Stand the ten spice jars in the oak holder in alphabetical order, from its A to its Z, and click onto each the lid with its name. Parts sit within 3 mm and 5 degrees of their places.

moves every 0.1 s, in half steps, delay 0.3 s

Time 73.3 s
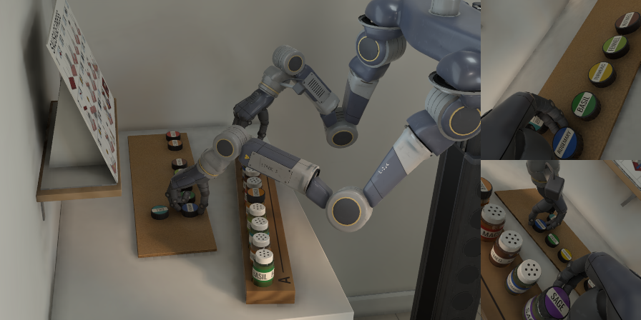C528 R510699647499600500412499453034t515519624i523570625m506567624r490543556l478542551e578705685 L473721601500600500593500463040t515482625i524427626m506427626r490460566l478461559e562691554

R503526499 Lt502475494i499511497m500509496r500500497l501500498
Lt504460486i498518494m500515493
R508522497 Lt504459484i497520493m499518492r500500497l501499497
Lt504459484i497522493m499520492r500500497
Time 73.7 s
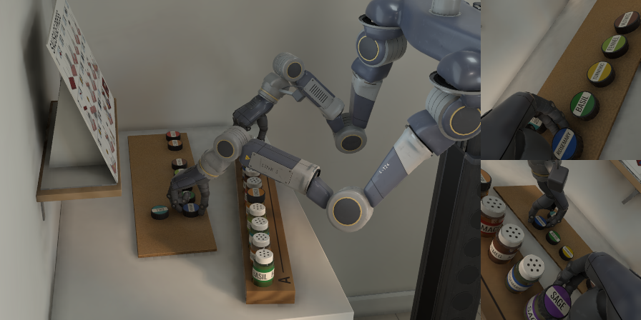C528 R510703647498600500412498453033t514520624i523570625m505566622r490543556l478542551e582707681 L473722601500600500593500463037t515481625i524430625m506430625r490460565l478461559e562691554

Lr500500497l500500498
R508522497 Lr500500497l500500498
R508528497 Lt505460484r500500497l500500498
R508532497
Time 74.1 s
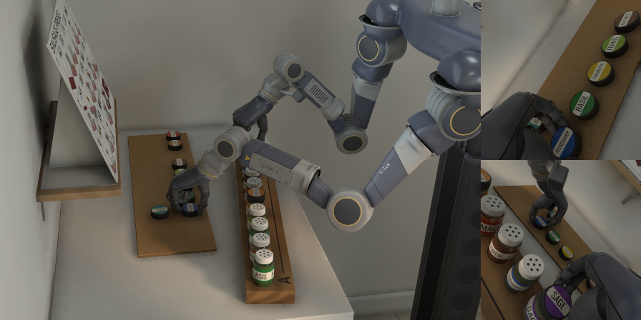C528 R510703647497600500412497453033t514520624i523570625m505566622r490543556l478542551e583707681 L473722601500600500593500463034t515479624i524429625m505430625r490460561l479460556e562691554

R508532497 Lr500499497l500499498
hold
hold
R508536497 Lr499499499l500499498
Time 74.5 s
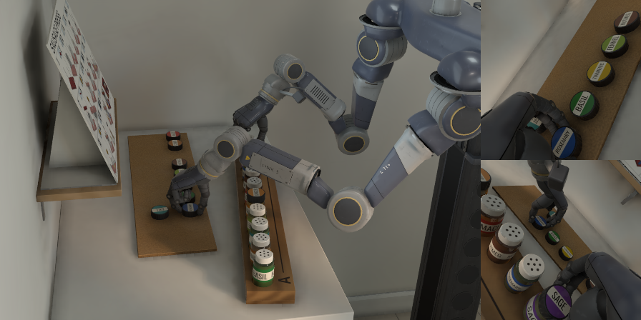C528 R510703647496600500412497453033t513520624i523570625m505566621r490543556l478542551e584707680 L473722601500600500593500463034t515479624i524429625m505430625r490459558l479459553e562691554

R508542497
hold
Rt506540485m501485498 Lr500499499
hold
hold
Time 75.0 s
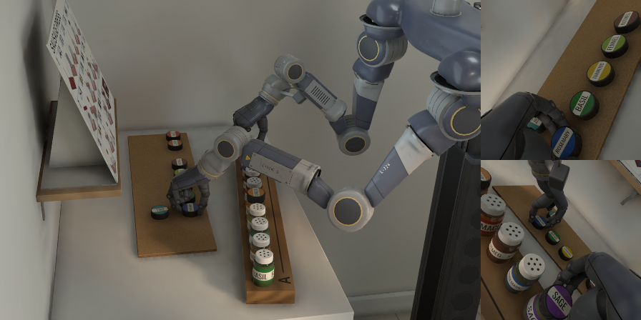C528 R510704647496600500412496453032t513520624i523569625m505565620r490543556l478542551e584707680 L473722601500600500593500463034t515479624i524429625m505430625r490458557l478458551e562691554

R508518497t504531491i499485496m500489499
R507500494t501511498i500495499m500496500
R506496496t500499500i500501500m500500499e483492519
R508496497t500498500i499502500m500501500
R507496499t500498500i499503500m500502500
